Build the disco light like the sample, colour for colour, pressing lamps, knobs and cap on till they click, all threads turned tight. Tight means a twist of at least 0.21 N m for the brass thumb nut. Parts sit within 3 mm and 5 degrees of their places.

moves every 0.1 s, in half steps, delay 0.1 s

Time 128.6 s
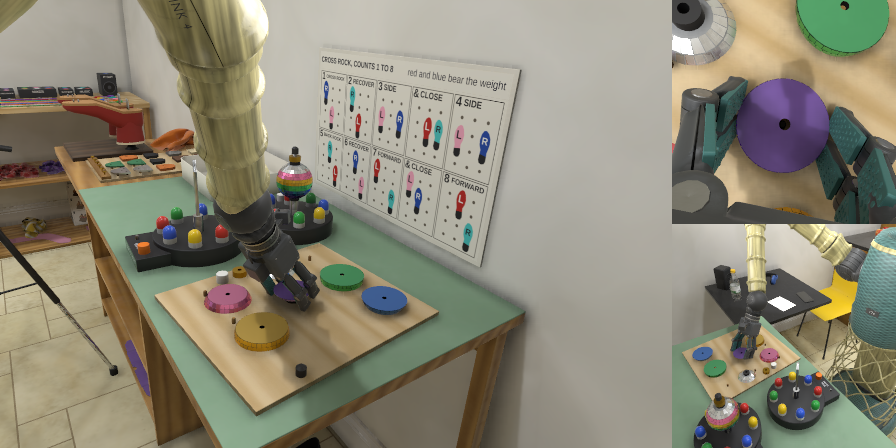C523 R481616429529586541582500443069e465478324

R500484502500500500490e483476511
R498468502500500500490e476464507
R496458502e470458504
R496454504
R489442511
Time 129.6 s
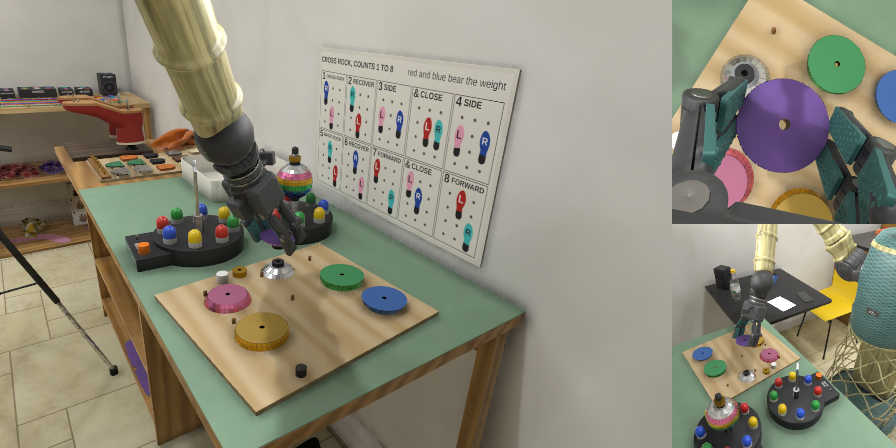C523 R469587440529587541582500442069e440450335

R431448562
R427450564
R426450566
R427452564e464480532
R427454564e470484530
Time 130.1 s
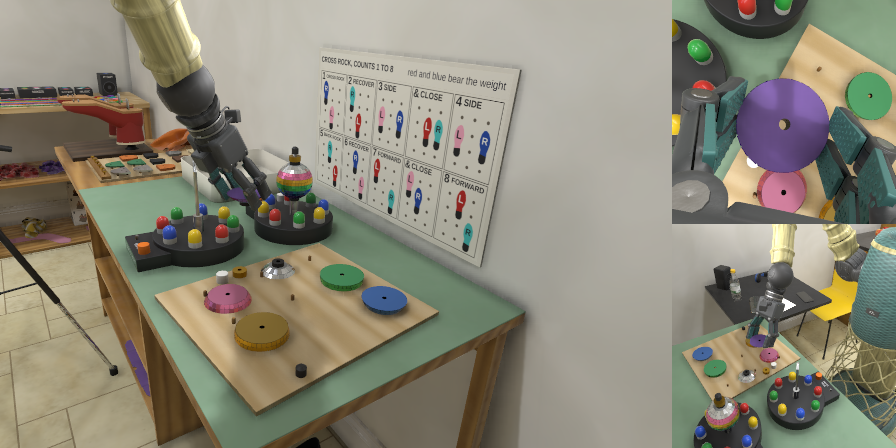C523 R449574457529587540582499442069e426441347

R427454564e470486530
R426452566e470488530
R426454566e470488532
R429460564e468490538
R431468560e470492540
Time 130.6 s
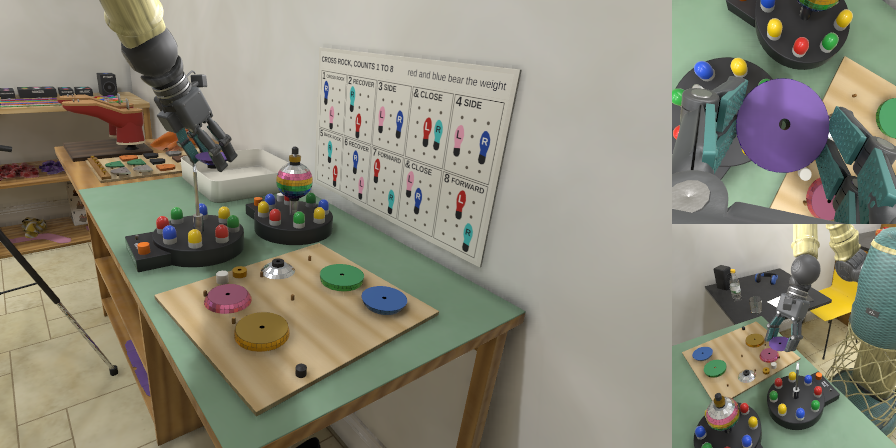C523 R430562475529587540582499442069e417438357

R439476553
R452484542
R471492527
R487496513
R496500504
